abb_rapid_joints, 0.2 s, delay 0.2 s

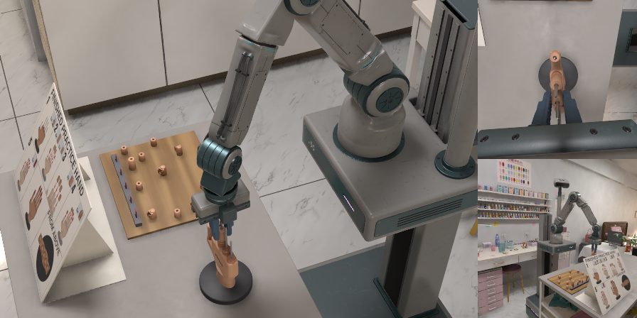R joints -2 29 18 121 -18 32 118, 466 122 170, 1 -1 -100, -100 -9 -1, 18. Torso joints 604. Base. Camera 796 1143 1470, -24 -66 -71, -93 35 -1
MoveAbsJ [-1.6,28.8,18.4,121.2,-18.0,32.3,118.4], vmax, fine, tool0;
g_MoveTo 17.7;
Set_torso [604.4];
Set_base [0.0,0.0,0.0];

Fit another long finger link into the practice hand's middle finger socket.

MoveAbsJ [-1.7,28.9,18.3,121.2,-18.1,32.2,118.4], vmax, fine, tool0;
g_MoveTo 30.7;
Set_base [-0.1,0.0,0.0];
